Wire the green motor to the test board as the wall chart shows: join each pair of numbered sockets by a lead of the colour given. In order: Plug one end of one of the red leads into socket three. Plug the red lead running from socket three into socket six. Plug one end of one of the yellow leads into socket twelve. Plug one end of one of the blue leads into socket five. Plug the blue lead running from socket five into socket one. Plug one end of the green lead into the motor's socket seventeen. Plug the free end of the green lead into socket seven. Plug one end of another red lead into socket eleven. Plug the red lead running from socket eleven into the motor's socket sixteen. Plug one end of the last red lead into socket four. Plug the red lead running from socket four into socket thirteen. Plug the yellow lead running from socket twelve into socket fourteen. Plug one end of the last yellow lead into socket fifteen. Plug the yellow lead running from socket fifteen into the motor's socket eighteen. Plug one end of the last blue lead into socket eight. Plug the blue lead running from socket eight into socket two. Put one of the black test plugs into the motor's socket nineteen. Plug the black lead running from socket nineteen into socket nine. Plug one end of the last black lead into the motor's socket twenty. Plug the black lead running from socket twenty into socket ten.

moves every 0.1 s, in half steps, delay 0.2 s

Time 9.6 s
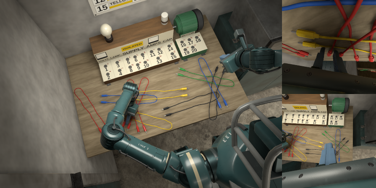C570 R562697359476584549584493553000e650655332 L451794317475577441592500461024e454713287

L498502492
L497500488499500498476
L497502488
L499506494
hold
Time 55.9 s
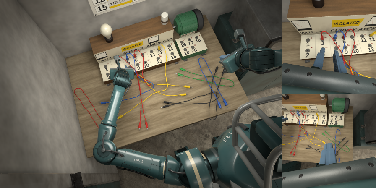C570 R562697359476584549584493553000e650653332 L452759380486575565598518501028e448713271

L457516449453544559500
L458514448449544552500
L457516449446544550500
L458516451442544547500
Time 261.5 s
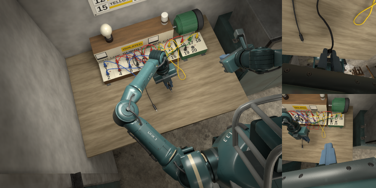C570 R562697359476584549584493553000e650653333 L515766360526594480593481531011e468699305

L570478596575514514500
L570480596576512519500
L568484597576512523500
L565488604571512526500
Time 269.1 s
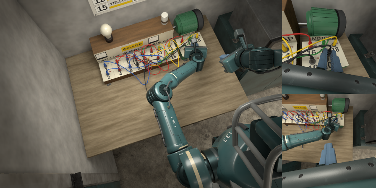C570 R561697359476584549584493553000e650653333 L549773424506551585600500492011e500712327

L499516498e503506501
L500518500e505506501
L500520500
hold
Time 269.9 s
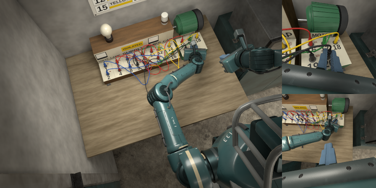C570 R561697359476584549584493553000e650653333 L549777424506551586600500492011e500715328

L501526495
L501530495
L500530493497500499500
L500526493499502498500
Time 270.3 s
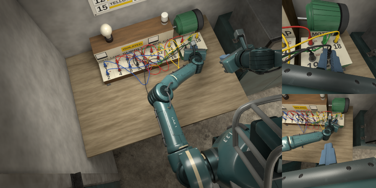C570 R562697358476584549584493553000e650653333 L549778424506551586600500493011e501716328

L501522495490502499500
L501522497479500500500
L501522497485500502500
L501520495497500499500
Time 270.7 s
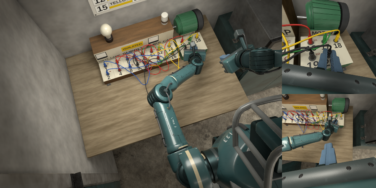C570 R561697358476584549584493553000e650653333 L549779423507552585600500492011e500717327

L501508497503500498500
L500498500504500500500e497500499
L500496500e500494500
hold
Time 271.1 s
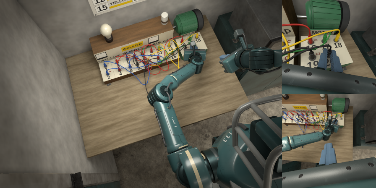C570 R561698359476584549584493553000e650653333 L549779423506552585600500493011e501716328

hold
hold
L500498500500500500510
L502502499500500500513
hold
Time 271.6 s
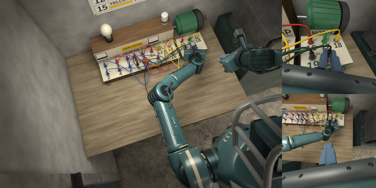C570 R561697359476584549584493553000e650653333 L549779423506552585600500492011e501716328

L501502497
L498492485
L497480467498500501500
L495454443494500501500e463442484
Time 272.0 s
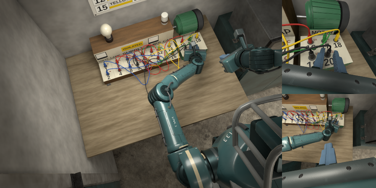C570 R561697359476584549584493553000e650653333 L549779423506552585600500492024e501716328

L494432425488500503504e459418477
L493416423478500501500e470394471
L493414432470500504500e485388467
L495430452476500502500e495412471
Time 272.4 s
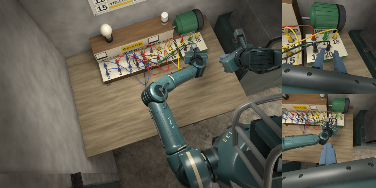C570 R561698359476584549584493553000e650653333 L549770412506555583600501492026e494705325

L499454470485500502500
L499480487
hold
hold
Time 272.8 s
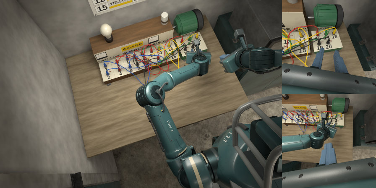C570 R562697359476584549584493553000e650653333 L548756402505568574600501492028e492688319

hold
hold
L489504488499500498500
L472508472495500496500
L448514447481498490500
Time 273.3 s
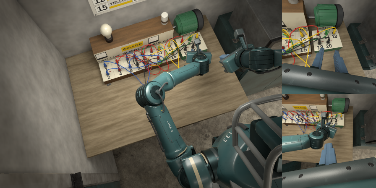C570 R561697359476584549584493553000e650653333 L548755401505568573600501493028e492687318

L430518427463496484500
L420520417448492477500e419512443
L420520414434488474500e423528447
L421520412425486474500
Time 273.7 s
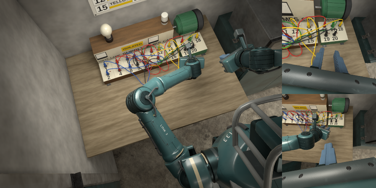C570 R561698359476584549584493553000e650653333 L540757393508575566600495494028e481686312

L422518413422484478500
L422518413422484481500
L420518414420484486500
L419520415419484492500
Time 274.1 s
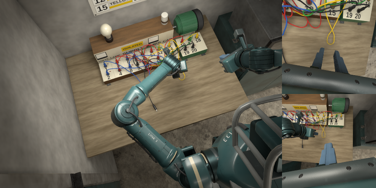C570 R561697359476584549584493553000e650653333 L521762373520596521596477513028e468692302

L420524417419484496500
L421540419424486500500
L426558425435490503500
L445576444456494504500
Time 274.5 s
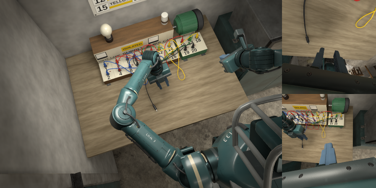C570 R561697359476584549584493553000e650653333 L504766355528591469592484537028e466699303

L466582464479498503500
L483566482
L494544494498500501500e505518504
L500522500e507506508
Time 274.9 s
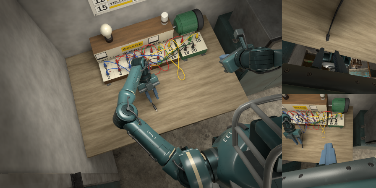C570 R561698359476584549584493553000e650653333 L493781343529577443589499545028e467710306

L500508500
hold
hold
L502512492501496502500
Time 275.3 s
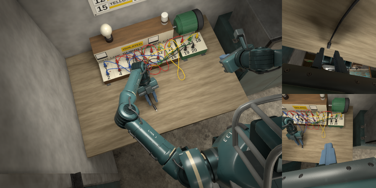C570 R562698359476584549584493553000e650653333 L492787342529576442590500545028e467713307

L507526484501494502500
L506532483500494500500
L504530486500496500500
L502524492
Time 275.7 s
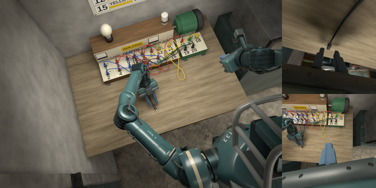C570 R561698359476584549584493553000e650653333 L492789340530577443589500547028e466713306

L502516496
hold
L500504500
L500504500500498500472
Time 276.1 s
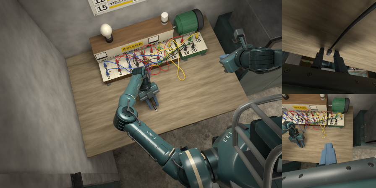C570 R561697359476584549584493553000e650653333 L493794338531577444588500548028e466716305

hold
hold
hold
hold
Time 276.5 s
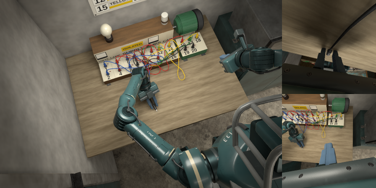C570 R562698359476584549584493553000e650653333 L493794339531577444587500549016e466716305

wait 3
L499488505
L496470514503500501500
L490442534509502499500
L482428549520504498500
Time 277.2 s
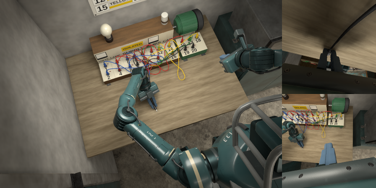C570 R561698359476584549584493553000e650653333 L493794339531577444587500549011e466716305

L480426560542506497500
L479436563562510496500
L482444561575514498500e456452428
L484448560578516503500
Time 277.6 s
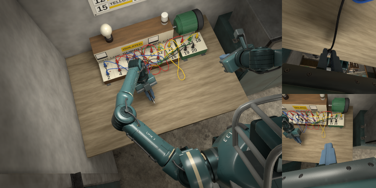C570 R562698359476584549584493553000e650653333 L490780348531584456588492546011e464708302

L484454560578518508500
L485460562580518511500
L487468561579518517500
L488472560578516522500
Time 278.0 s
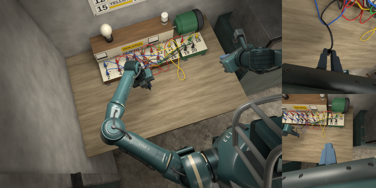C570 R562697359476584549584493553000e650653333 L486769361526597504593474524011e456701287

L490478559573514527500
L493484555567510528500
L494490557556508525500
L490494563542506520500e504512519
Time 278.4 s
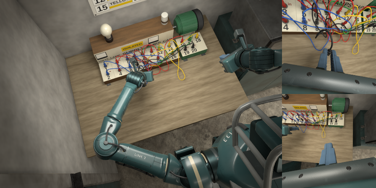C570 R561697359476584549584493553000e650653333 L483763374515584553599483499011e451702275

L490496559525504511500e509506532
L493498543510500506500e509500527
L494500522
L498500508
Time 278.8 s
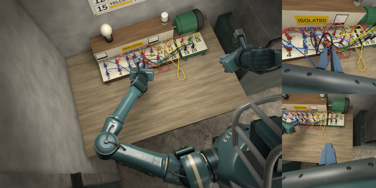C570 R561697359476584549584493553000e650653333 L482761386507565576600499491011e451705277

hold
hold
hold
hold
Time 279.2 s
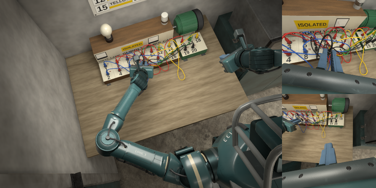C570 R561698359476584549584493553000e650653333 L481761389506564577600500492011e452705280

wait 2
L498504508
L495506519
L493510532
L492514537
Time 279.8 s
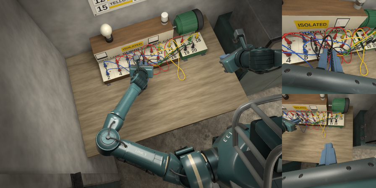C570 R561697359476584549584493553000e650653333 L481761389506564577600500492011e452705280

L493520539
L492524537
L492528535
L493532532500500500500e518508536
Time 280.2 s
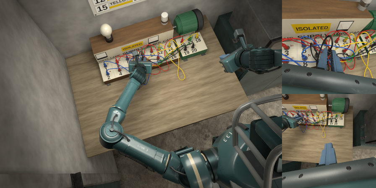C570 R561697359476584549584493553000e650653333 L479765398506564576600500492011e454706287

L496536525
L498538517
L500534507
L501522502
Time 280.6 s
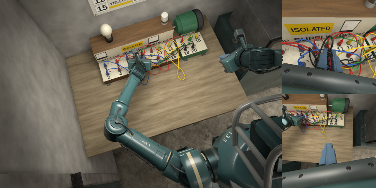C570 R562697359476584549584493553000e650653333 L478772404506564576600500492011e458708294

L500516500
L500514500
L500510500
hold
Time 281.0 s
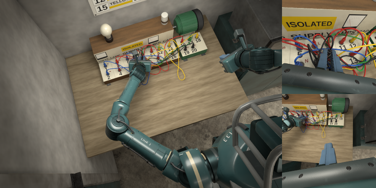C570 R561697359476584549584493553000e650653333 L478776404506564576600500492011e459711295

hold
L500502500
L499498498
L500498496
L502498492
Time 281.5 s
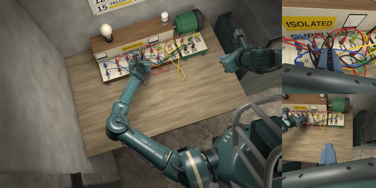C570 R562698359476584549584493553000e650653333 L478776404506564577600500492011e459712295

L504498491
L506500490
L508500491
L510500494
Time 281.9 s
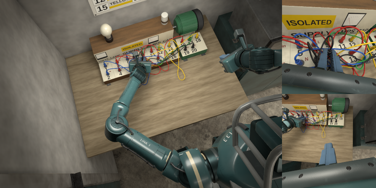C570 R561697359476584549584493553000e650653333 L478776403506564576600500492011e458712294

L511500498
L509500499
L507500500
hold
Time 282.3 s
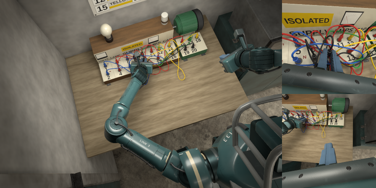C570 R561697359476584549584493553000e650653333 L480776402506564576600500492011e457712293

hold
hold
L500504500
L500508500
L500512500
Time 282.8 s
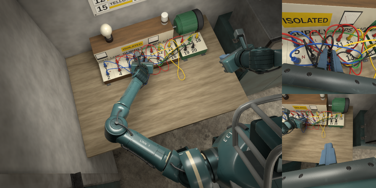C570 R561697359476584549584493553000e650653333 L481776402506564576600500492011e457712293

L500516500
L498516501
hold
hold
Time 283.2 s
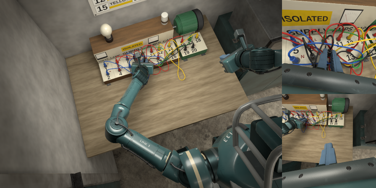C570 R562697358476584549584493553000e650653333 L481777402506564577600500492011e457714293

L496518498496500500500
L495528496493500500500
L495532496491498501500e508500509
L496538493e506504510
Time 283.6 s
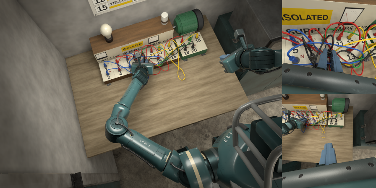C570 R562697359476584549584493553000e650653333 L481778402507564577600500491011e458714294

L495538491498498501500
L495536491500498500500
L494534494488498500500
L495534496476498502500
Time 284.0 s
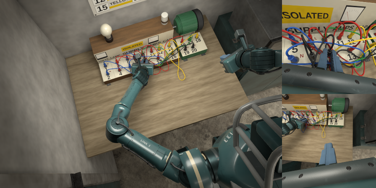C570 R562697358476584549584493553000e650653333 L481779402507562578600500492011e458715294

L495534496481500504500
L494528494497500502500
L497516495504500500500
L499502498503500501500
